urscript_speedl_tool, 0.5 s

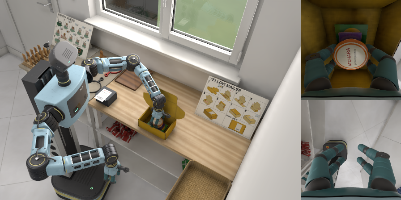R -156 1292 674, 0 100 0, -31 0 -95, 32, tips 19 -24 131, 19 24 131, -19 23 131, -19 -24 131. L 90 1444 1163, 0 100 0, -54 0 -84, 62, tips 19 40 131, 19 -39 131, -19 -40 131, -19 40 131. Base. Camera 1492, 2 72 69, 100 -3 0

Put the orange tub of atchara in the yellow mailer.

speedl(in_tool([0.000, 0.000, 0.000, 0.00, 0.00, 0.00]), a=5) # right
rq_move(183) # right
set_thumb([0.000, 0.000, 0.000]) # right
set_index([0.000, 0.000, 0.000]) # right
set_middle([0.000, 0.000, 0.000]) # right
set_ring([0.000, 0.000, 0.000]) # right
speedl(in_tool([0.000, 0.000, 0.000, 0.00, 0.00, 0.00]), a=5) # left
rq_move(68) # left
set_thumb([0.001, 0.055, 0.003]) # left
set_index([0.000, -0.079, 0.010]) # left
set_middle([0.000, -0.075, 0.008]) # left
set_ring([0.000, 0.074, 0.007]) # left
set_base([0.000, 0.000, 0.000])
